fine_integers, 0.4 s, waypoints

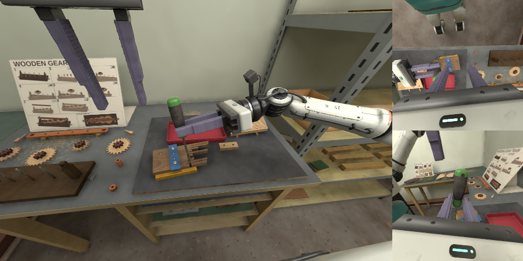R 423 -42 199, 6 97 -22, 95 -13 -29, 30. L 389 60 316, -1 1 -100, 0 100 1, 56. Base. Camera 152 -20 425, 74 -17 -65, -23 -97 0
42289,-4176,19882,-15595,-10763,-9422,3004,38872,6001,31577,-41,-31304,-128,5616,0,0,0

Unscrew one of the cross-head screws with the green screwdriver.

42369,-1457,20614,-12875,-12305,-11582,0,42104,-321,31481,-28,-31366,-66,5616,-4,1,0
